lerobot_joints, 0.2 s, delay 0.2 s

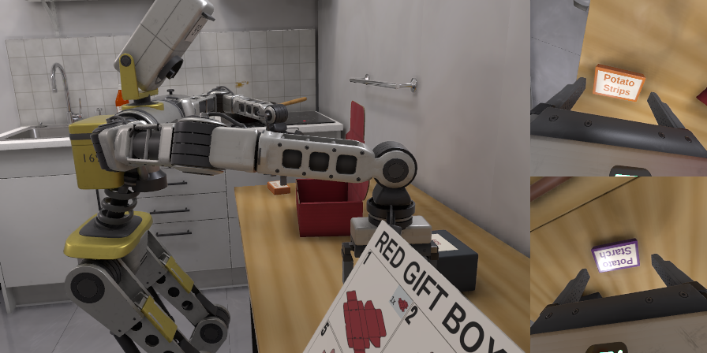R joints 101 48 -115 46 -73 83 -95, 544 -476 63, 0 0 -100, -100 0 0, 110. L joints 102 71 -106 119 -89 84 -116, 371 298 47, 0 0 -100, 28 -96 0, 110. Torso joints 333. Base. Camera 384 -1099 428, -4 96 -26, 100 3 -4
{"right_j1.pos": 101.1, "right_j2.pos": 48.2, "right_j3.pos": -115.2, "right_j4.pos": 45.8, "right_j5.pos": -72.7, "right_j6.pos": 83.1, "right_j7.pos": -94.9, "right_grip.pos": 100, "left_j1.pos": 102.2, "left_j2.pos": 70.9, "left_j3.pos": -106.4, "left_j4.pos": 119.4, "left_j5.pos": -89.0, "left_j6.pos": 83.9, "left_j7.pos": -115.9, "left_grip.pos": 100, "t1.pos": 333.5, "forward.pos": 0.0, "left.pos": 0.0, "turn_left.pos": 0.0}

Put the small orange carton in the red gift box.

{"right_j1.pos": 100.0, "right_j2.pos": 47.3, "right_j3.pos": -115.0, "right_j4.pos": 42.8, "right_j5.pos": -72.2, "right_j6.pos": 83.3, "right_j7.pos": -95.3, "right_grip.pos": 100, "left_j1.pos": 102.2, "left_j2.pos": 70.9, "left_j3.pos": -106.4, "left_j4.pos": 119.4, "left_j5.pos": -89.0, "left_j6.pos": 83.9, "left_j7.pos": -116.0, "left_grip.pos": 100, "t1.pos": 333.4, "forward.pos": 0.0, "left.pos": 0.0, "turn_left.pos": 0.0}
